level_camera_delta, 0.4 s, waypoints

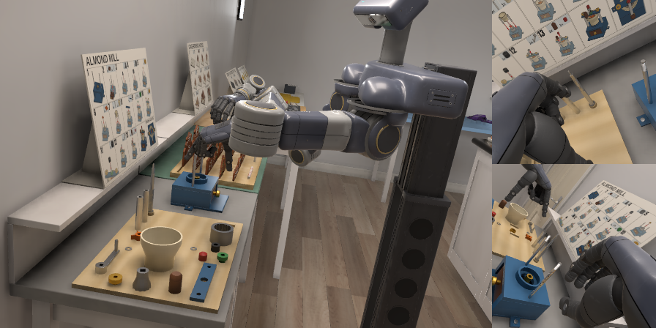R -31 333 1506, -27 85 -45, -39 -53 -75, 20, tips 15 30 124, 21 64 125, 4 64 125, -12 65 122, -28 67 109. L -55 362 1170, -13 98 18, 99 14 -2, 71, tips 15 12 123, 15 -104 124, 6 -43 74, -10 -40 66, -21 -39 59. Base. Camera 549, 4 29 96, 99 -13 0

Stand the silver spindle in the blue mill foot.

R500500500500500500501t500500500i500500499m500501499r500500500l500501500 L464500501506460497470t500477502i500519501m500500500r500500500l500500500 B500500500
